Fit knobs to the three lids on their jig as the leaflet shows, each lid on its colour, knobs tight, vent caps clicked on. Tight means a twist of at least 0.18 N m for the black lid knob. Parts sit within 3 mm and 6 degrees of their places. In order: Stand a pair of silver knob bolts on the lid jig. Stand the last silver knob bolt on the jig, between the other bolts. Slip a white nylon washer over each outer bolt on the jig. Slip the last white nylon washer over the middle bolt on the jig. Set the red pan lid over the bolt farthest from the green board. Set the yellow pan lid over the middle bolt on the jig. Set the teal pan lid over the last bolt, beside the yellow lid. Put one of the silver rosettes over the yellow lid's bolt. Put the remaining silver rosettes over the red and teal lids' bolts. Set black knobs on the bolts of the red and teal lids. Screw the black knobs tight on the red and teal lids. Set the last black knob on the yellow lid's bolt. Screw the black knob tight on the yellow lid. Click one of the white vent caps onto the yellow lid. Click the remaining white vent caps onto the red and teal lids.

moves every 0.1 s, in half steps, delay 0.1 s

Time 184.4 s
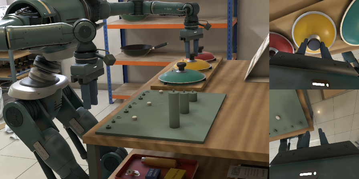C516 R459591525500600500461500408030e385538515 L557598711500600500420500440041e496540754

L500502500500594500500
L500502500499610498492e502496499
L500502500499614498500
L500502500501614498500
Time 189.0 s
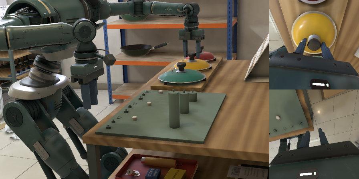C516 R459591525500600500461500408030e385537515 L557598711500600500593500463050e496540754

L500500500500388500500
L500502500501388502500
L500500500501388502500
L500500500500388500500
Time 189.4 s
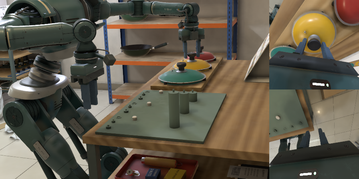C516 R459591525500600500461500408030e385537515 L557598711500600500590500543050e496541754

L500500500500388500500e499492502
L500500500498388501500
L502498499500388500500
L500502500501390502500
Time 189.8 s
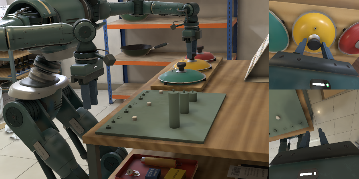C516 R459591525500600500461500408030e385538515 L557598711500600500529500596050e496540754

L500502500501388502500
L500500500500388500500
L500500500500388500500
L500500500500388500500
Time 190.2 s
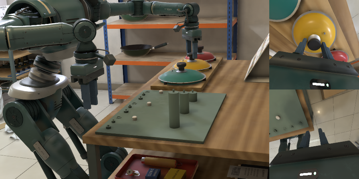C516 R459591525500600500461500408030e385538515 L557599711500600500449500586050e496541754

L500500500500388500500
L500500500499388502500
L498500501499386502500e502494499
L500500500500388500500
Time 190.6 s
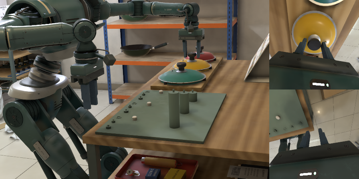C516 R459591525500600500461500408030e385538515 L557599711500600500402500520050e496541754

L500498500500388500500
L500500500501388502500
L500500500501396502500
L500500500500434500500
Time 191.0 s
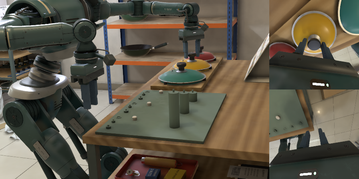C516 R459591525500600500461500408030e385537515 L557598711500600500418500443050e496541754

hold
L500500500500496500500
hold
hold
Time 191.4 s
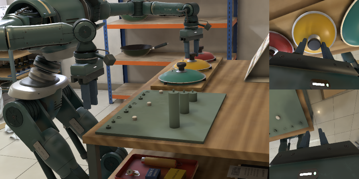C516 R459591525500600500461500408030e385537515 L557598711500600500425500434050e496541754

L500502500500514500483
L500504500500534500500
L500502500500566500500
L500502500500594500500
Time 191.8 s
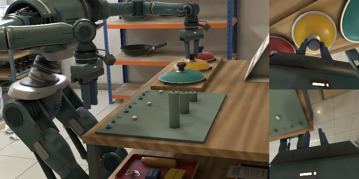C516 R459591525500600500461500408030e385537515 L557599711500600500410500455041e496541754

L500502500500610500500
L500502500499612498491e502496499
L500502500499612498500
L500502500500614500500
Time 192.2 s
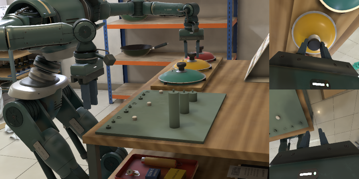C516 R459591525500600500461500408030e385537515 L557599711500600500406500535041e496541754

L500502500500612500500
L500502500499614498500
L500502500499612498500
L500502500499614498500e502496499
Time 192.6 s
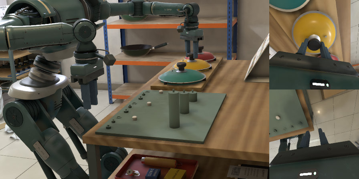C516 R459591525500600500461500408030e385537515 L557599711500600500463500593041e496541754

L500502500500612500500
L500502500500612500500
L500502500499612498500
L500502500499612498500
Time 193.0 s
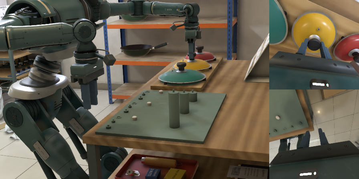C516 R459591525500600500461500408030e385537515 L557599711500600500544500590041e496541754

L500502500499612498500
L500502500500614500500e502494499
L500502500500612500500
L500502500499612498500
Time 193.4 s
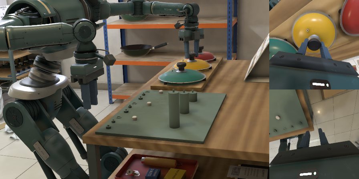C516 R459591525500600500461500408030e385538515 L557599711500600500596500529041e496540754

L500502500499614498500
L500502500500612500500
L500502500502612499500
L500502500499612498500
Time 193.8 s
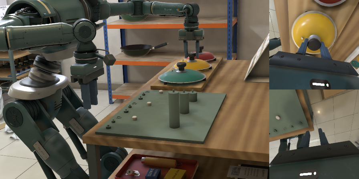C516 R459591525500600500461500408030e385538515 L557599711500600500586500448041e496541754

L500502500500612500500
L500502500500612500500e502494499
L500502500500612500500
L500502500499614498500
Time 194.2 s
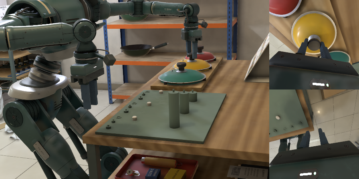C516 R459591525500600500461500408030e385538515 L557599711500600500519500402041e496540754

L500502500499612498500
L500502500502606499500
L500502500502566499500
L500502500500524500500
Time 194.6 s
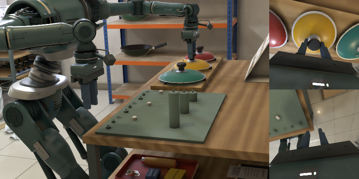C516 R459591525500600500461500408030e385538515 L557599711500600500452500412041e496540754

hold
hold
L500502500500486500510
L500502500500468500500
